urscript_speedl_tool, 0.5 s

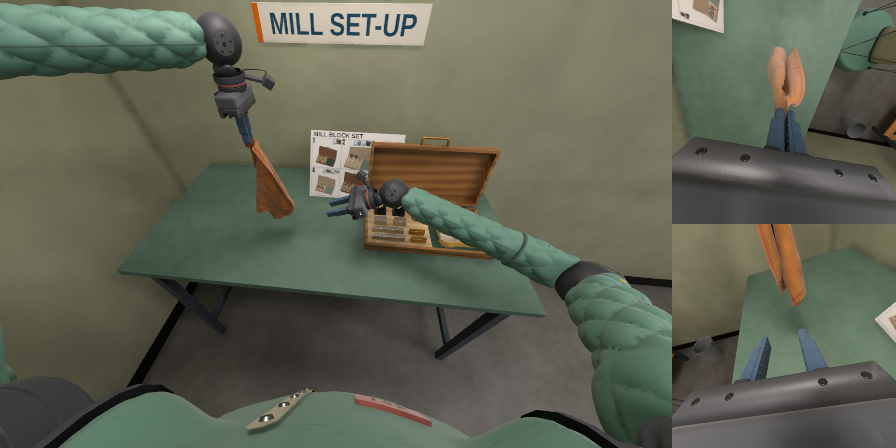R -13 522 548, -90 42 13, 15 0 99, 40. L -243 295 590, -1 100 0, -11 0 -99, 3. Base. Head 3 47. Camera 1585, 0 74 67, 100 0 0

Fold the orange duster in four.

speedl(in_tool([-0.001, 0.001, 0.000, 0.00, 0.00, 0.00]), a=5) # right
rq_move(163) # right
speedl(in_tool([0.001, -0.001, 0.001, 0.00, 0.00, 0.00]), a=5) # left
rq_move(253) # left
set_base([-0.137, -0.170, -0.002])
set_head([0.00, 0.00])
